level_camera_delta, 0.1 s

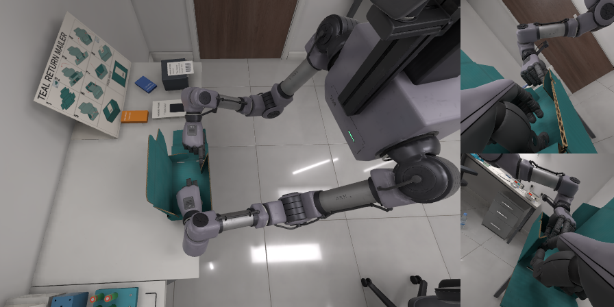R -99 851 379, 0 97 -25, 1 -25 -97, 0, tips 33 78 94, 27 114 121, 5 41 64, -11 37 59, -27 36 54. L -107 844 217, -11 90 42, 21 44 -87, 25, tips 16 -30 122, 22 -69 126, 5 -70 125, -11 -40 66, -27 -38 60. Base. Camera 1667, 3 91 40, 100 -3 0

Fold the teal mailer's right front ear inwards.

R486503520498504499500t500500500i500501500m500500500r500500500l500500500 L503516501501500500536t491535501i500501500m500500500r500500500l500500500 B500500500
